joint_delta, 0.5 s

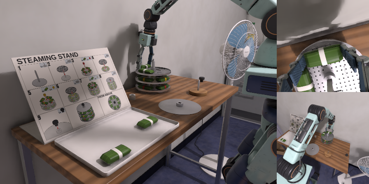R joints 11 51 -4 72 5 47 -10, 677 -140 139, 17 -2 -99, -10 -99 0, 89. Torso joints 403. Base. Camera 11 917 379, 53 -79 -31, -83 -56 1

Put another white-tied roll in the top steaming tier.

R501506501501500493499515
